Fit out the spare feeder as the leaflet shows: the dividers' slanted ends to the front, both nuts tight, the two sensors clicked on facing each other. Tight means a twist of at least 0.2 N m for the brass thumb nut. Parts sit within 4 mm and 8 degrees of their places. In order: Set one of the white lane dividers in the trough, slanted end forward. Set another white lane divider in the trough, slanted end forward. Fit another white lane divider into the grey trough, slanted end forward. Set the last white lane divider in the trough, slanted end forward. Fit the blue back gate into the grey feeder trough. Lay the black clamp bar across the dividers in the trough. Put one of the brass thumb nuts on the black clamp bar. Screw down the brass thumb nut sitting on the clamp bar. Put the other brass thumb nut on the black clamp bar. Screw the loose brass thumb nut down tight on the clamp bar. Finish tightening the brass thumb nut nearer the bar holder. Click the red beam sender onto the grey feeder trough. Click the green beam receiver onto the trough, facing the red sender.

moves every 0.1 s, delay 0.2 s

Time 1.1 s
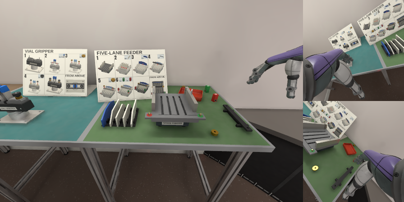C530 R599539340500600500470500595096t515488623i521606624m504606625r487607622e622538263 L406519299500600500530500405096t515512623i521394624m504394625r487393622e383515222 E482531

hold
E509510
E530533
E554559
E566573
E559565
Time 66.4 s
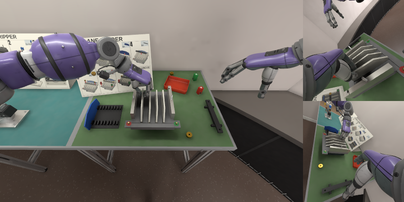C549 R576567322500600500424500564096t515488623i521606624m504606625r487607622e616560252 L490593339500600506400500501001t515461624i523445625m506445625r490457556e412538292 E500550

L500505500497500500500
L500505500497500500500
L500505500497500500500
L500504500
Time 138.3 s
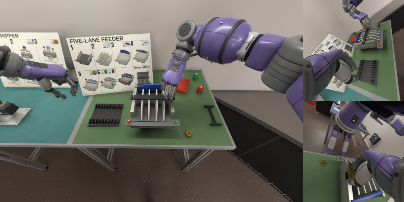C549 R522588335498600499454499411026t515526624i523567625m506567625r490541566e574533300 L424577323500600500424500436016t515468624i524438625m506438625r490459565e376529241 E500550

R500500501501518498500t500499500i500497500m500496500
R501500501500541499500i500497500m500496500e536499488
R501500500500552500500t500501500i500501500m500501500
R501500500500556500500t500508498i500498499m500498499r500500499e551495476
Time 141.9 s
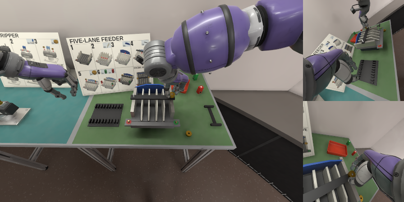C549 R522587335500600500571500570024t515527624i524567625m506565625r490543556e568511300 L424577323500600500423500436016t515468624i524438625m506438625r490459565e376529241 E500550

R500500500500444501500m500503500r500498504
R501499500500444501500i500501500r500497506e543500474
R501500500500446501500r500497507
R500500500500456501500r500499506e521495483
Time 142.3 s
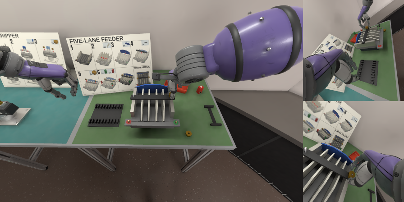C549 R522587335501600500496501600026t514526624i524567625m506567625r490542558e587508291 L424577323500600500423500436016t515468624i524438625m506438625r490459565e376528241 E500550

R500501500500469501500e506488491
R500500501500473501500
R501499501500474500500r500501501
R501499501500476500500e505508499
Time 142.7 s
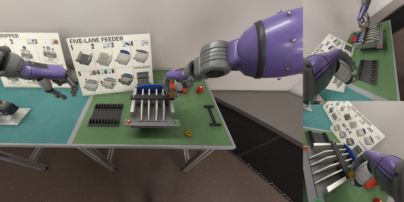C549 R522587335501600500439500579028t514526624i524568625m506568625r490540565e596506284 L424577323500600500423500436016t515468624i524438625m506438625r490459565e376528241 E500550

R500500501500475500500r500500501e513528500
R500501500500473500500e514540501 Le500500500
R500500500500473501500e509539502
R500501500500470500500e503542505
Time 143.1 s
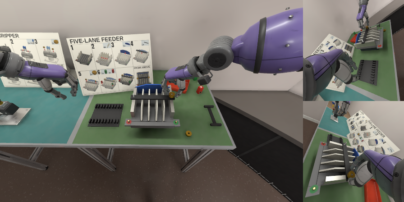C549 R522587335501600500414500551028t514526624i524568625m506568625r490540566e598509284 L424577323500600500423500436016t515468624i524438625m506438625r490459565e376529241 E500550

R501500501500460500500e492541511
R501502500500451500500
R500499501500446500500
R499501500500444499500
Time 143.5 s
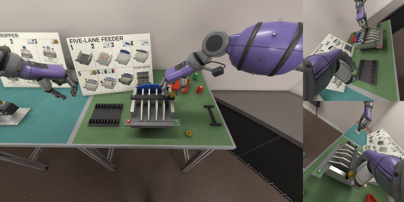C549 R522587335500600500400500500028t514526624i524568625m506568625r490540566e599527286 L424577323500600500423500436016t515468624i524438625m506438625r490459565e376529241 E500550

R499503500500444499500e450504527
R499505500500446499500t501503500i500497500m501497500
R499503500500454499500t501505500i500495500m501495500
R500502500500468499500m500495500
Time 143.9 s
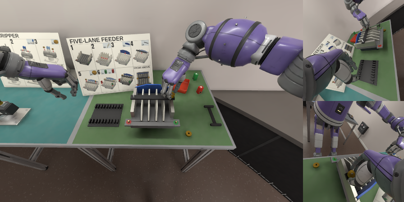C549 R522588335499600500432499427028t514526624i524568625m506568625r490540566e582533297 L424577323500600500424500436016t515468624i524438625m506438625r490459565e376528241 E500550

R500501500501485498500t500499500i500495500m500495500
R500500500501503498500i500495500m500495500e501495500
R500500501501527498500i500501500m500497500
R501501501501546499500t500508499i499498499m500498499r500500499e543498485
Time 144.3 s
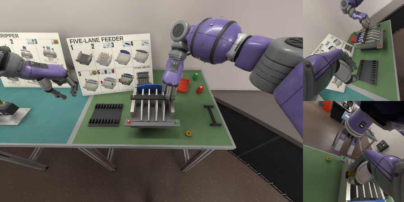C549 R522589335499600499464499407021t516526625i524563626m506563626r490540566e569534302 L424577323500600500423500436016t515468624i524438625m506438625r490459565e376528241 E500550

R502501501500554500500t501515497i499494498m499495497r500500497
R501500501500557500500t502519495i499491497m499492496
R501500500500557500500r500500497e546491472
R500499499500554500500i498490497m500491496r500500497
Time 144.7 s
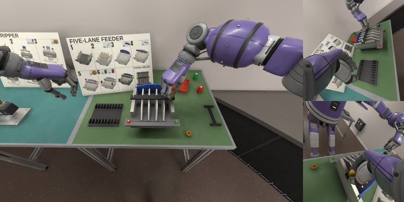C549 R522589335501600500414500450019t514529624i524563626m506562625r490540564e584533296 L424577323500600500423500436016t515468624i524438625m506438625r490459565e376528241 E500550

R500499499501547500500m500492497e526479479
R500500499501541501500t504516495i498490497r500500497
R500500499500538501500r500500497e509477490
R500500499500536501500
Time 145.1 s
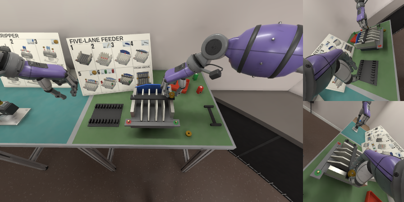C549 R522589335502600500403501523017t513530624i524563625m506561625r490540561e599527286 L424577323500600500424500436016t515468624i524438625m506438625r490459565e376529241 E500550

R499500498500534500500r500501497e504494496
R499500498500535500500
R499500499501538500500
R498500499501542500500t505517495r500501499
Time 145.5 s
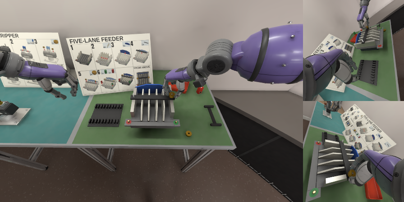C549 R522589335501600499428501569017t513530624i524563625m506561625r490541558e602520283 L424577323500600500423500436016t515468624i524438625m506438625r490459565e376528241 E500550

R498499499501546500500
R498500499501550500500e471503523
R498500500501555500500i498489497r500502499
R498499500501555499500e454503528
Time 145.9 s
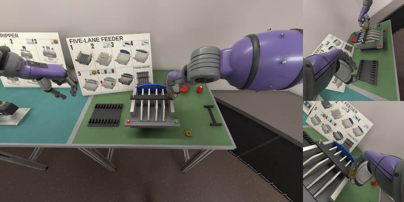C549 R522589335500600499485501599017t514530624i524563625m506561625r490542556e598523286 L424577323500600500423500436016t515468624i524438625m506438625r490459565e375528241 E500550

R498500501501555499500
R498500501500554499500e454499520
R498500500500556499500e451482516
R498500501501557499500e448473512
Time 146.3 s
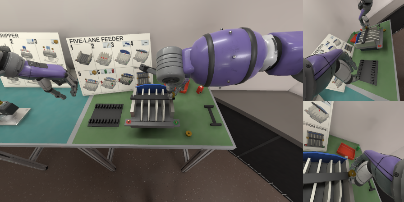C549 R522589335499600500562501578017t514529624i524562626m506560625r490544555e581525297 L424577323500600500423500436016t515468624i524438625m506438625r490459565e376528241 E500550

R498499501501546499500e461478506
R498499501501523499500t506517495m500493497
R499499502
R499499502501501500500
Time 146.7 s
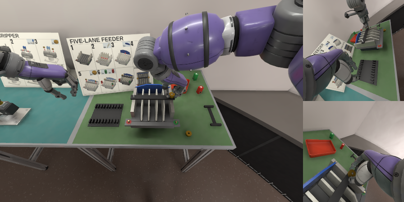C549 R522589335500600500598500521017t514530624i524563626m506561625r490544555e562517302 L424577323500600500424500436016t515468624i524438625m506438625r490459565e376528241 E500550

hold
hold
R499499502501499500500t503510498i499494498m500496499
R499499502501497500500t500501500i500499500m500499500
R499499502500491500500t500499500i500501500m500501500
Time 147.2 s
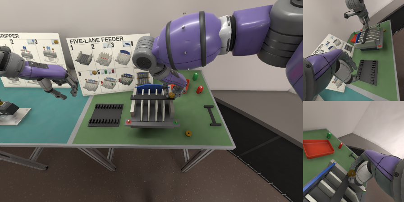C549 R522589335500600500599500516017t515529624i524563626m506561625r490544555e561517303 L424577323500600500423500436016t515468624i524438625m506438625r490459565e376528241 E500550

R499498502501482500500t500498500i500501500m500501500e508491497
R499497502501465500500t500498500i500502500m500502500
R500495502501451500500t500497500i500502500m500502500e528484490
R500496501500445500500t500496500i500504500m500503499e537483486
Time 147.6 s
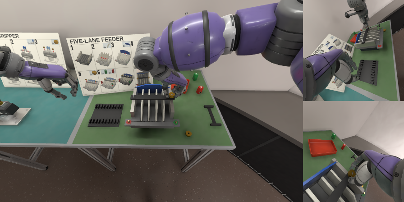C549 R522589335500600500595500530021t514528624i524565626m506563626r490544555e563515302 L424577323500600500423500436016t515468624i524438625m506438625r490459565e376528241 E500550

R500498500500444500500t500498500m500503499e544489482
R500499500500445501500m500502499
R500500500500445501500m500502500r500498504e546500476
R501501500500444500500t501501500i499500499r500497506
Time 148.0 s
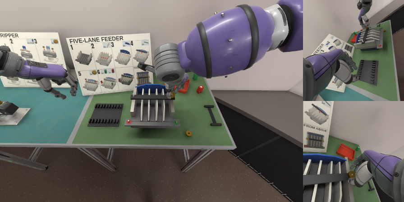C549 R522587335501600500545500589028t514524624i524568626m506566625r490544555e578509296 L424576323500600500423500436016t515468624i524438625m506438625r490459565e376528241 E500550

R501500500500445500500m501502500r500498507e534498476
R501500500500457501500r500499506
R500499501500468502500r500499505e505488491
R500500500499473501500
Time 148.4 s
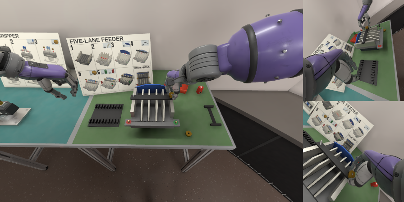C549 R522588335502600500465501593028t515525624i524569625m506568625r490541561e595509286 L424577323500600500423500436016t515468624i524438625m506438625r490459565e376528241 E500550

R501499501500475500500
R500499502500475500500e506509499
R500501502500474500500e514531500
R501501500500472501500e514540500
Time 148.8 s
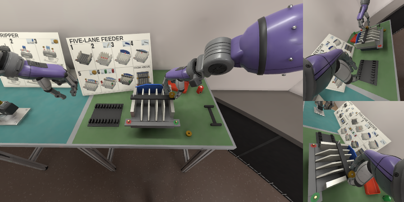C549 R522587335501600500428500569029t515525624i523569625m507569625r490540566e596504283 L424576323500600500423500436016t515468624i524438625m506438625r490459565e376528241 E500550

R501500499500472501500e508539502
R500500500500468500500e500541506
R500501500500458499500e489540513
R500501500500450500500
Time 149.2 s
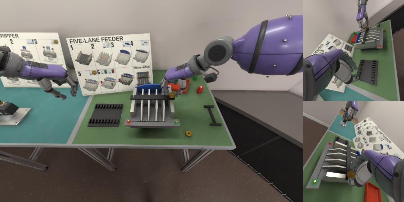C549 R522587335500600500406500535029t515525624i523569625m507569625r490540566e600519284 L424577323500600500424500436016t515468624i524438625m506438625r490459565e376528241 E500550

R499500501500445500500
R499500501500443500500e454507528
R499503500500444500500
R499504500501448499500t500505500i500497500m500496500
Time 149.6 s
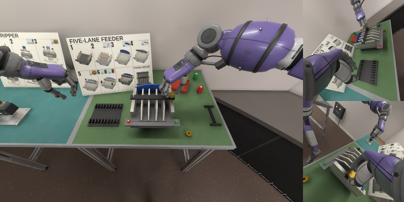C549 R522587335500600500406500466029t515525624i523569625m507569625r490540566e591532292 L424577323500600500424500436016t515468624i524438625m506438625r490459565e376528241 E500550

R500504500501458498500i500496500e460498515
R500501501501472498500t500505500m500496500e472495509
Rt500499500i500496500m500495500
R500500500500508498500i500496500
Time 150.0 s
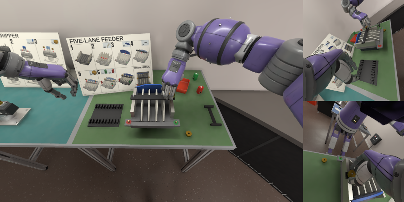C549 R522589335499600500455499411024t515527625i523567625m507566625r490540566e572534301 L424577323500600500424500436016t515468624i524438625m506438625r490459565e376528241 E500550

R501501500500532499500i500496500m500495500
R501501501501549499500t500502500i500501500m499500500e546499483
R501500501501555500500t500509498i500498499m500498499
R501499501500556500500t501515496i499495498m500495497r500500497e549494474
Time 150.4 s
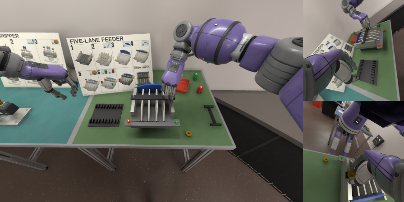C549 R522589335500600500446500416022t515526625i524563625m507562625r490540566e574534300 L424577323500600500423500436016t515468624i524438625m506438625r490459565e376528241 E500550

R501499500500556500500t502518494i499491497m500491496
R500499500501553501500t503517495r500500497e536485474
R500499500501546501500r500500497e523478481
R500498500501540501500i498492498r500500497
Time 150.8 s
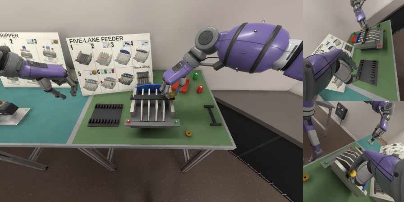C549 R522589335502600500401501483018t514530624i524563625m507563625r490540564e594531290 L424577323500600500423500436016t515468624i524438625m506438625r490459565e376528241 E500550

R500499500501537501500
R499499499500536501500r500501497
R499499499500535500500e502497498
R499499499500536500500
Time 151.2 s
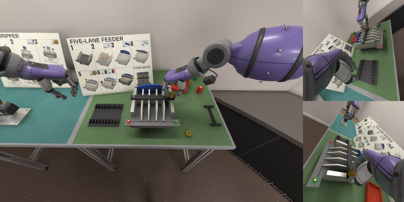C549 R522590335501600500411501546018t515530624i524563625m507562625r490540560e602523283 L424577323500600500423500436016t515468624i524438625m506438625r490459565e376528241 E500550

R499499499500539500500r500501498
R499499500501543500500
R499499500501549500500e478502519
R499499500500552499500t503516495r500501499
